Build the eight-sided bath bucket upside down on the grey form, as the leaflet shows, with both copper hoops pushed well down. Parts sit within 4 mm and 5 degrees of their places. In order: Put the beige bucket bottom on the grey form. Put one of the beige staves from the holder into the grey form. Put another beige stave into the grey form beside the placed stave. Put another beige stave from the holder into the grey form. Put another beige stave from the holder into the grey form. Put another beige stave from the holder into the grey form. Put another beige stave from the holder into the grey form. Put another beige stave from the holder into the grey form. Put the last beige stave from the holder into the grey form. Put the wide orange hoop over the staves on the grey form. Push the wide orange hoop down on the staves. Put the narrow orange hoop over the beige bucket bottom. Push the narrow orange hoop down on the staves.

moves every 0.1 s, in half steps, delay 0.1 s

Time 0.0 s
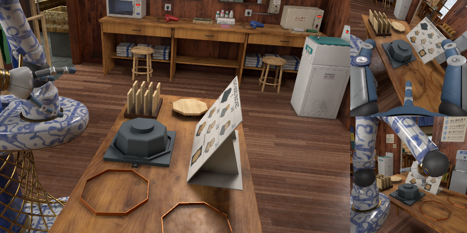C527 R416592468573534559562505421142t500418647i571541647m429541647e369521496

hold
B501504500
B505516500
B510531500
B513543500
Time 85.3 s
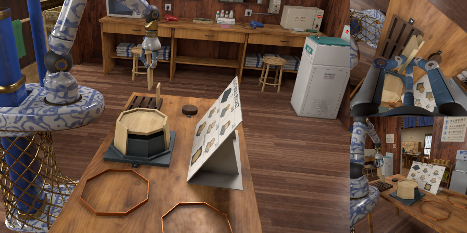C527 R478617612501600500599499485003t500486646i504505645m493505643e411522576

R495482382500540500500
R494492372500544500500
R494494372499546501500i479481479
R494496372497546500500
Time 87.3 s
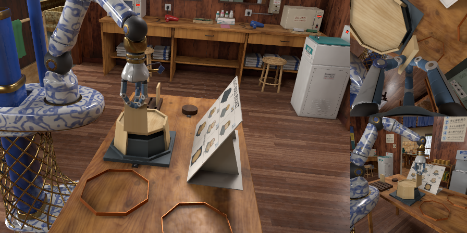C527 R472615487499600497490497401003t500486646i504505645m493505643e421526547

R504586507496500498500e533518500
R500558506
R500530506
R500512503
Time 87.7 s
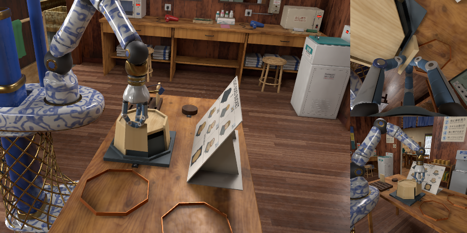C527 R472632487499600494488494401003t500486646i504505645m493505643e428530546

hold
hold
hold
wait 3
R500504497506498500500
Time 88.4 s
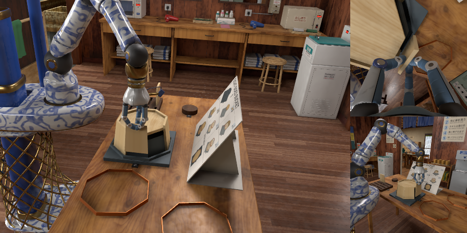C527 R472634487499600494488494401003t500486646i504505645m493505643e428530546

R500512497510498499500
R500520494516498499500
R499524493517496498500
R499526493514496498500
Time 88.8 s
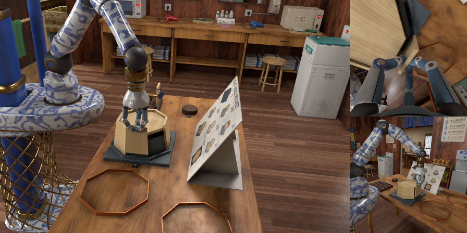C527 R472636487500600501490501401003t500486646i504505645m493505643e430532543

R499520496510498499500
R501514499
R500510497501500499500
hold
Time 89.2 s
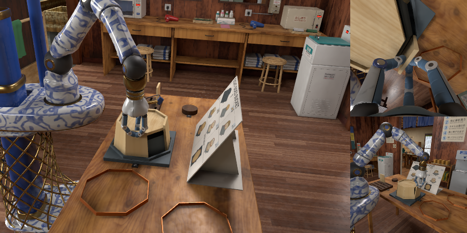C527 R472641486500600509491509401003t500486646i504505645m493505643e432535538

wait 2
Rt500512494i487491490m512492492
Rt500501500i499500500m501500500
Rt500499500i501500500m499500500
Rt500499500i501500500m499500500
Rt500499499i501500499m499500499
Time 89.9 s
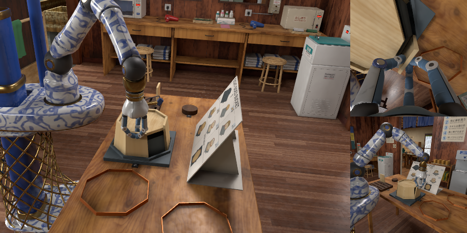C527 R472641486501600509491509401007t500484646i505507646m492506644e432535537

Rt500498499i502501499m499501499
hold
Rm499500500
R501496504i505502501m498501501
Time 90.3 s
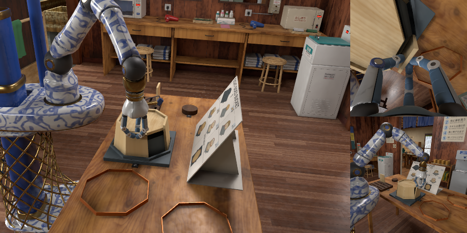C527 R472641486501600509491509401010t500482646i507507645m491507643e432535537

R501490510t500501500i507502501m496501502
R501490516t500500501i507502502m495502503
R501494518i505501501
R502496520m497501501
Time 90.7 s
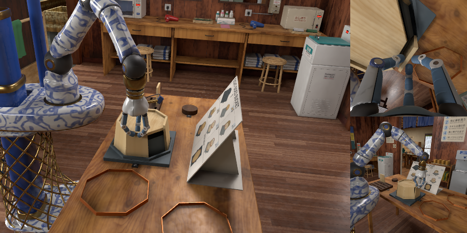C527 R472640488501600509491509401017t500482646i513509646m487508645e431534539

R502498517
R501494513
R500486506
R501478513501496501500
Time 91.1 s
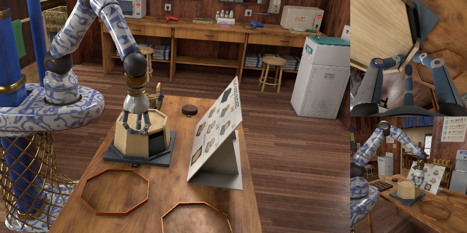C527 R473639491501600509491509401020t500482646i515510646m485509646e430533541

R504472531500488500500
R509476560500478500500t500498500i502500500m498501500
R511486593497468500500
R513496612497460500500t500499500
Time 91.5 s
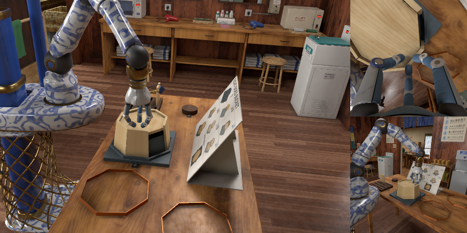C527 R474634498500600509500509400021t500481646i516510646m484509646e427529545

R514500622497456500500
R514502622500456500500
R514502622500456500500
R514502622499454499500
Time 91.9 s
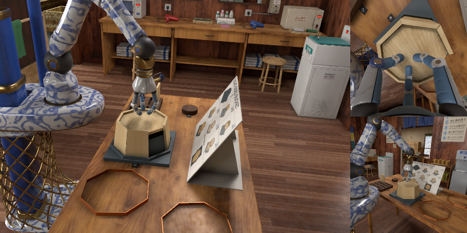C527 R477634523498600506530506405024t500480646i517510646m483510646e421525555

R514500622499454499500
R513500624499456499500
R514502622499456499500
R514502622500456500500
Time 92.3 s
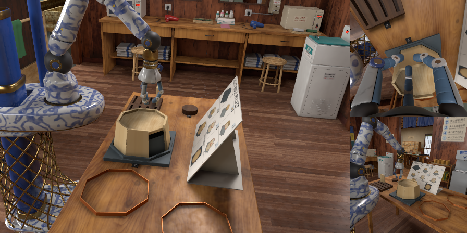C527 R480634549497600503560504420024t500480646i517510646m483510646e417523562

R516500621500456500500
R514500622500456497500
R514500622500456497500
R514502622500456497500
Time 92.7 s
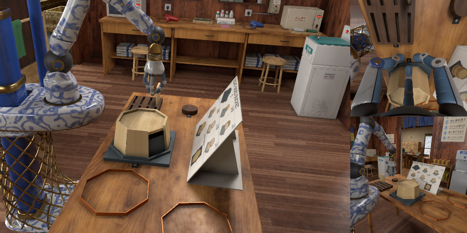C527 R483635576497600501583503444024t500480646i517510646m483510646e418524569

R514502622500456497500
R513502618500458497500
R512506605500460497500
R509510581501470499500
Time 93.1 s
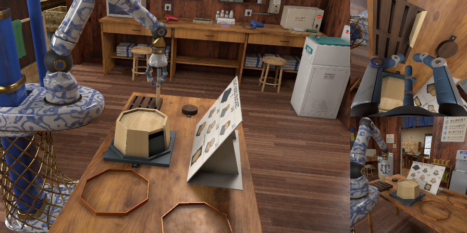C527 R486635602499600499596501473024t500480646i517510646m483510646e423527578

R506510548501482499500
R502506520
R500502506501498499500
hold
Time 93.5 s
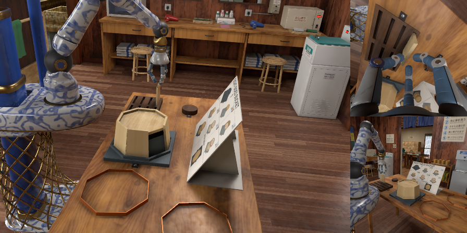C527 R488637613500600499599500488024t500480646i517510646m483510646e426530583

hold
hold
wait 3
R500504500
R500510500
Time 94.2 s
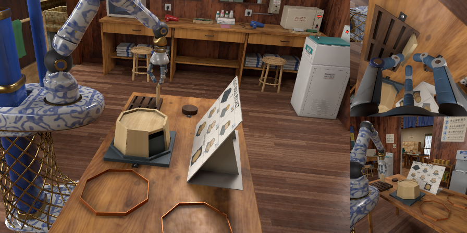C527 R488637614500600500599500489024t500480646i517510646m483510646e426530583

R500518500
R500522500t500502500i498499500m502499500
R500522500t500505500i496498500m503498500
R500518500m503498500
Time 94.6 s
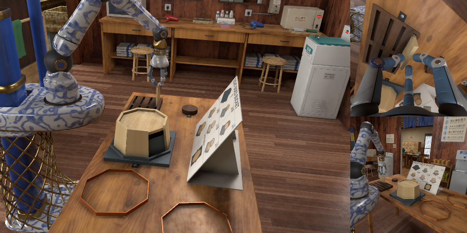C527 R488641614500600500599500489022t500481646i517509646m484510646e427531583

R500512500t500505500i496498500m504498500
R500508500t500505500i496498500m504498500
R500504500t500499500i501500500m504498500
Rt500499500i501500500m504497500
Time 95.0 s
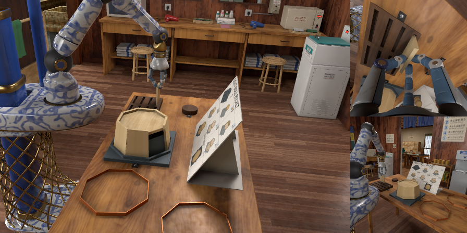C527 R488644614500600500599500488013t500486647i512508647m487508647e428532584

Rm504496500
Rm504496500
Rm505496499
Rm506496499
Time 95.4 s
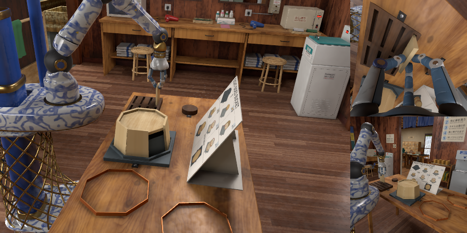C527 R488644614500600500599500489013t500484647i514508647m491506648e429532584

Rt500507497i493496497m508494495
Rt500517491i482489489m518488486
Rt500525485i473484480m526483476
Rt500526484i476485480m526482475
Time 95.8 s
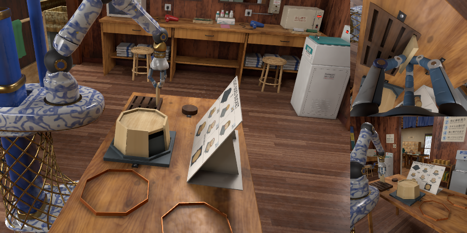C527 R488644614500600500599500489004t500486646i508505644m496505645e429532584

Ri476485480m525482477
hold
hold
R500490500
R500478497
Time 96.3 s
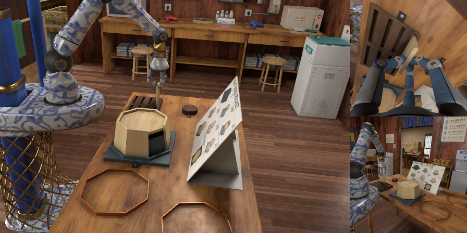C527 R488644614500600500599500488003t500486646i507505644m497505645e429532584

R499458487
R501440472500504500500
R504434439500512500500
R506440408500518500500
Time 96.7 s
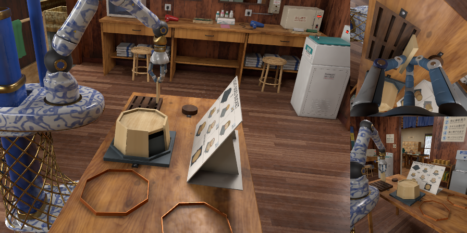C527 R488634610500600500599500486003t500486646i507505644m497505645e425529581

R506448388500520500500m524481477
R505452381500522500500
R505454379500522500500
R506454376499522499500
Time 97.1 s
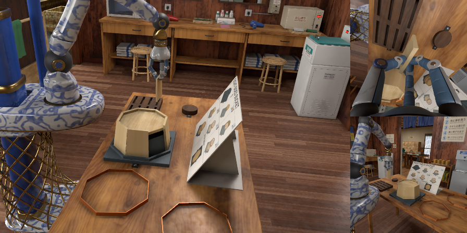C527 R489623586501600501596499471003t500486646i507505644m497505645e418524572

R506454376497524500500
R507456377497524500500
R508462376500524500500
R509470373499524499500
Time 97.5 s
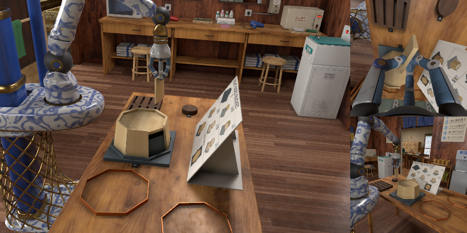C527 R490613559502600500589499455003t500486646i507505644m497505645e413521564

R507482372497524500500m523480478
R509490370497524500500
R507494369499524499500
R507496369499524499500
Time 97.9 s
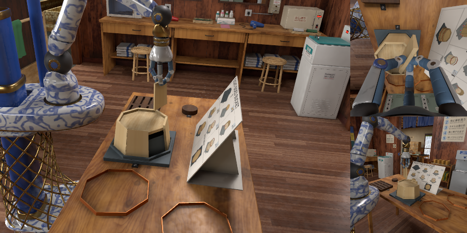C527 R492609532502600500580498440003t500486646i507505644m497505645e416522558

R507496369497524500500
R509498370497524500500
R507508383499522499500
R503524402497518497500
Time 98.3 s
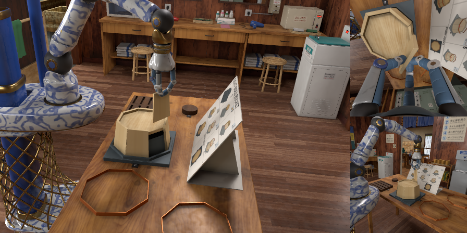C527 R494609504502600499568498427003t500486646i507505644m497505645e425527550

R501556439497512497500
R498584474497506497500
R496592496496502498500
R496584504
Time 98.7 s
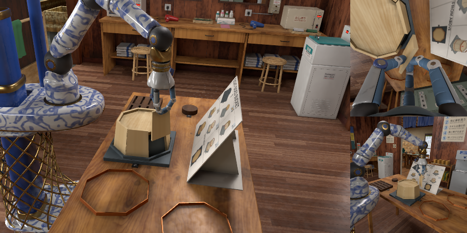C527 R493623493503600498562496422003t500486646i507505644m497505645e431533543

R497560506499500499500
R498532504
R499512501
hold
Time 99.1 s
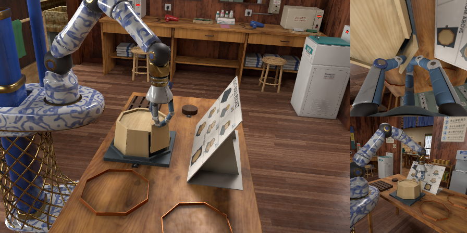C527 R493634493504600497562495422003t500486646i507505644m497505645e434535542

hold
Rm522480478
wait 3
R501506499503502503500
R501512499507502507500
R504518496511502509500
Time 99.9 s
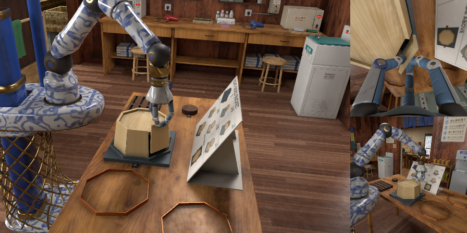C527 R493634493503600497562496422003t500486646i507505644m497505645e435535542

R504522496514504512500
R503524494511504509500t500526484m521479479
R503520497507502505500
R501512499
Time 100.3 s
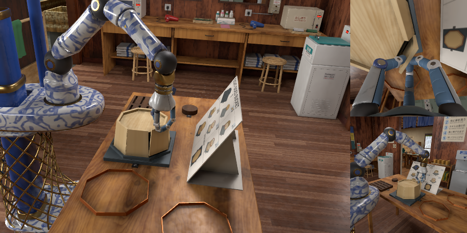C527 R493639493495600506560507420003t500486646i507505644m497505645e440541538

R500508500
R500504500
hold
hold
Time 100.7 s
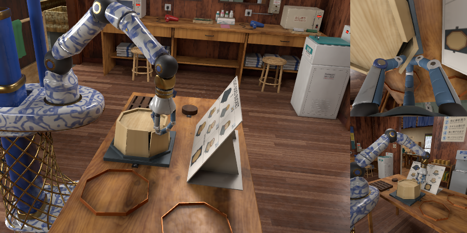C527 R493641492495600507560509420003t500486646i507505644m496505645e441543537

Rt500514493i487492492m512489491
Rt500499500i499500500m501500500
Ri501500500m499500500
Rt500499499i501500499m499500499
Rt500499499i501501499m499500499
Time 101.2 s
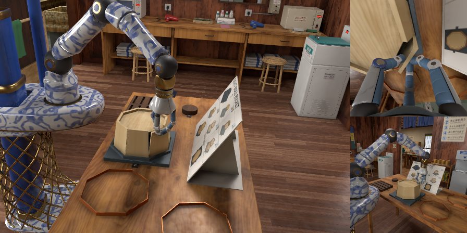C527 R493641492495600507560509420008t500483647i509506644m495506646e441543537

Rt500498499i502501499m498501499
Rt500498500m498501500
Rm498501500
R499498501i502501501m495502500
R495494507t500501500i504501502m493502501
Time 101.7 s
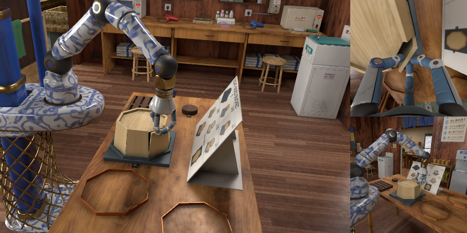C527 R493641492495600507560509420012t500481646i510507643m493507645e441543537

R490492512i504501502m493502501
R487494515i504501502m495501501
R487496515t500500501
R488498514
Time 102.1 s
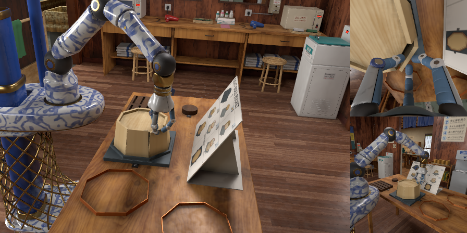C527 R492640495495600507560508420018t500482646i514508645m486509646e439541538

R492496510
R497488506
R499472501
R500452500
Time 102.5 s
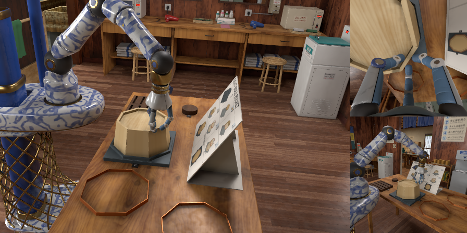C527 R490638497495600507560508420020t500482647i515509646m485509646e437539540

R500446500501500501500
R500456500
R500474500
R500488500
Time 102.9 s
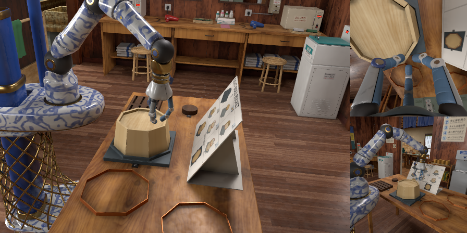C527 R490629497495600507560509420020t500482647i515509646m485509646e435536541

hold
hold
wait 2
B500498500
B499493500
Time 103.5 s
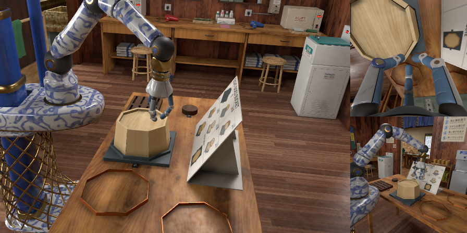C527 R490627497494600507560509420020t500482647i515509646m485509646e434536541

B497485500
B496477500
B495470500
B494464500
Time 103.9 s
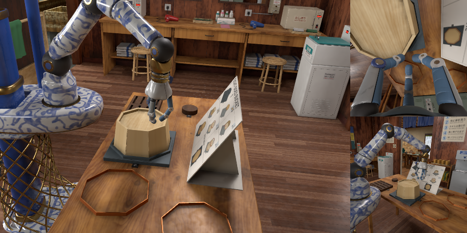C527 R489627491494600507560509420020t500482647i515509646m485509646e434536535

B493459500
B492454500
B492451500
B492450500
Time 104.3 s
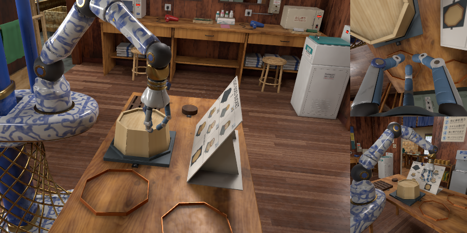C527 R487627474494600507560509420020t500482647i515509646m485509646e432536518

B491450500
B491451501
B492453501
B493456500
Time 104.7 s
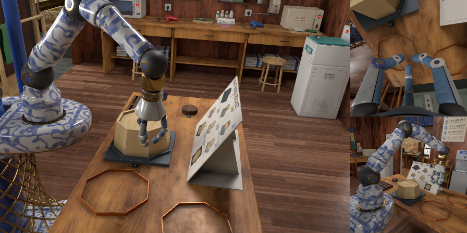C527 R485627452494600507560509420020t500482647i515509646m485509646e429536497

B494461500
B494467500
B495474500
B497481500
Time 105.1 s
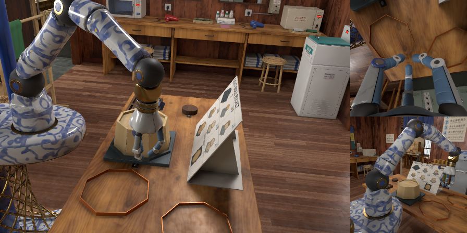C527 R483627435494600508560509420020t500482647i515509646m485509646e427536479

B498489500
hold
R499498501
hold
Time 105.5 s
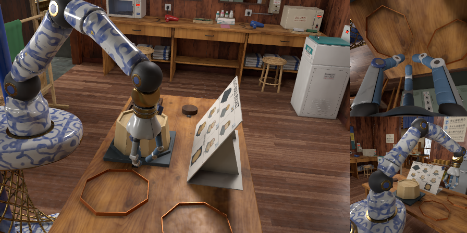C527 R482628430494600508560509420020t500482647i515509646m485509646e426536474

hold
hold
hold
R501512507499490499500t500499499i502501500m498500500
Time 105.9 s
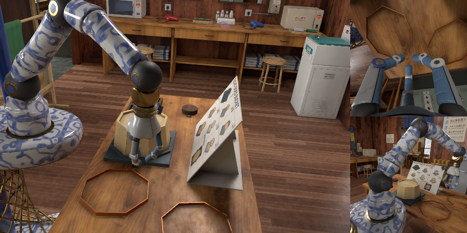C527 R482627430494600507560509420020t500482647i515509646m485509646e426536474

R504528516499474499500t500497499i503502500m497501500
R509550530497452497500t500497500
R512570540496436496500
R513582547496426493500
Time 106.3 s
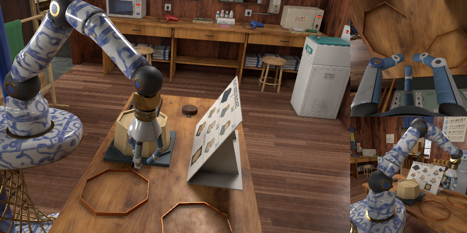C527 R483633433494600505574508433025t500480646i518510646m482510646e427536475

R512586549496422493500
R511582544496426493500
R511572539499436493500
R507552526500458494500
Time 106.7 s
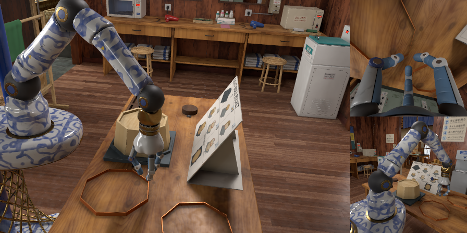C527 R486651443498600500598502482026t500479647i518511646m482510646e431539475

R504532513500480497500
hold
R501504501500498500500
R500500500
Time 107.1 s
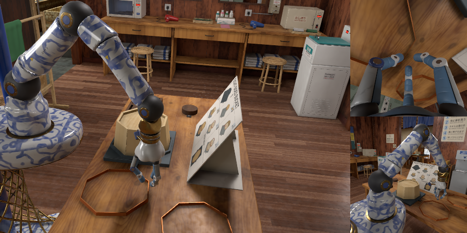C527 R487659447500600500600500502026t500479647i518511646m482510646e433541474

hold
hold
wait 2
R499506499
R499516499
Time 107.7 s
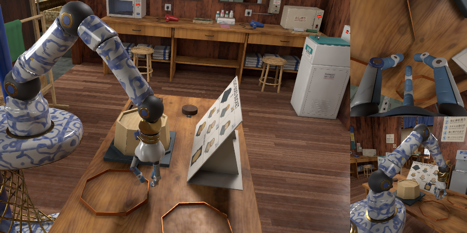C527 R487659447500600500600500502026t500479647i518511646m482510646e433541474

R500530497
R500538497500502500500t500503500i498499500m502499500
R500538497t500505500i497498500m504498500
R499530499t500505500i497498500
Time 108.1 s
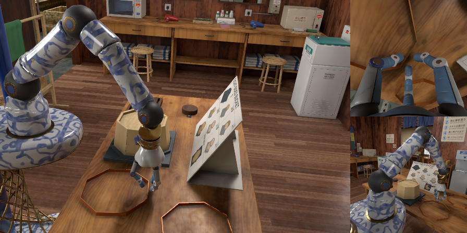C527 R487665446500600500600500502026t500479647i518510646m482510646e435544473

R499518499t500505500i496498500m504498500
R499510501t500505500i496498500m504498500
Rt500505500i496498500m504498500
R500502500t500505500i496498500m504498500
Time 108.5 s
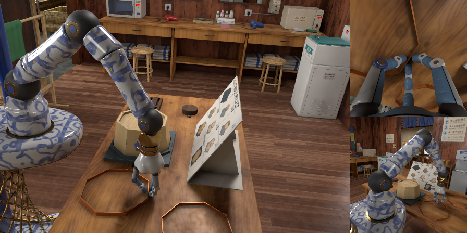C527 R486669446500600500600500501014t500486647i514508646m487508646e437546472

Rt500505500i496498500m504497500
Rt500505500i496498500m504497500
Rt500500499i496497500m505497500
Ri500499500m505497499
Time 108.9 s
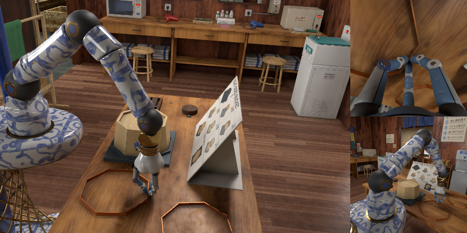C527 R486669446500600500600500501006t500491647i510506647m490506647e437546472

Rt500500499m506496499
Rt500515493i485491490m515491489
Rt500527484i471483476m528483475
Rt500534475i464479462m535479461
